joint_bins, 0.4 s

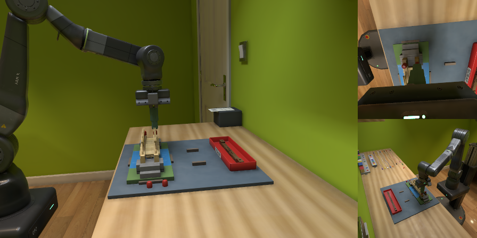R joints -18 27 82 0 72 -71, 532 89 951, 0 0 -100, 100 0 0, 0. Torso joints 348. Base. Camera 529 -765 1148, 10 97 -21, 99 -11 -4

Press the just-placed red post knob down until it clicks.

128 131 131 128 122 128 0 128 128 128 128
